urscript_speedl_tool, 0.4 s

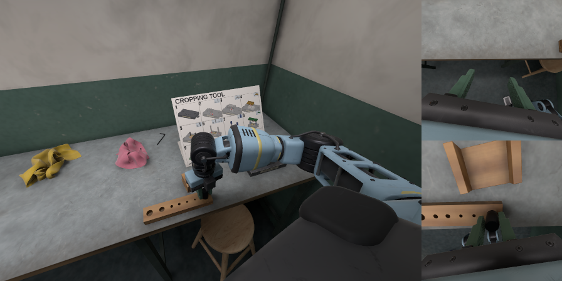R -21 503 326, 0 100 0, 86 0 50, 28. L -469 402 44, -5 89 46, 99 0 10, 68. Base. Head -32 39. Camera 548, 0 63 78, 100 0 0

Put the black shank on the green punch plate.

speedl(in_tool([0.000, 0.000, -0.025, 0.00, 0.00, 0.00]), a=5) # right
rq_move(255) # right
speedl(in_tool([0.000, 0.000, 0.000, 0.00, 0.00, 0.00]), a=5) # left
rq_move(98) # left
set_base([0.000, 0.000, 0.000])
set_head([0.00, 0.00])
